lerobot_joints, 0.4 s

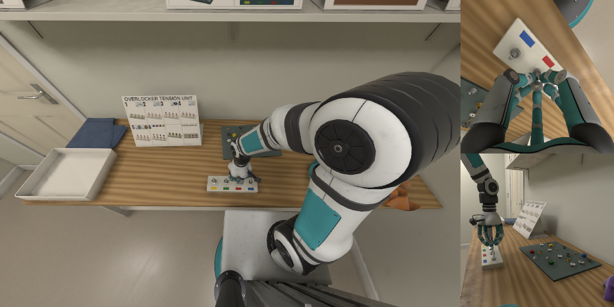R joints -29 7 141 1 32 -55, 349 163 86, 0 0 -100, 11 99 0, 23, tips 0 -19 147, 18 -5 147, 11 16 147, -12 16 146, -19 -6 146. Torso joints 668. Camera 13 191 782, 57 3 -82, 5 -100 0
{"j1.pos": -29.1, "j2.pos": 7.2, "j3.pos": 140.9, "j4.pos": 0.6, "j5.pos": 31.9, "j6.pos": -55.2, "grip.pos": 14, "thumb_x.pos": 0.0, "thumb_y.pos": -18.7, "thumb_z.pos": 146.6, "index_x.pos": 18.2, "index_y.pos": -5.5, "index_z.pos": 146.5, "middle_x.pos": 11.1, "middle_y.pos": 16.0, "middle_z.pos": 146.7, "ring_x.pos": -11.7, "ring_y.pos": 15.9, "ring_z.pos": 145.7, "little_x.pos": -18.6, "little_y.pos": -5.9, "little_z.pos": 145.6, "t1.pos": 667.6}

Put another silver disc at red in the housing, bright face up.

{"j1.pos": -29.1, "j2.pos": 8.0, "j3.pos": 141.0, "j4.pos": 0.6, "j5.pos": 31.0, "j6.pos": -55.3, "grip.pos": 5, "thumb_x.pos": 0.0, "thumb_y.pos": -15.1, "thumb_z.pos": 145.0, "index_x.pos": 14.2, "index_y.pos": -5.5, "index_z.pos": 144.5, "middle_x.pos": 9.1, "middle_y.pos": 12.8, "middle_z.pos": 145.2, "ring_x.pos": -8.7, "ring_y.pos": 13.9, "ring_z.pos": 144.7, "little_x.pos": -16.6, "little_y.pos": -4.9, "little_z.pos": 144.6, "t1.pos": 667.6}
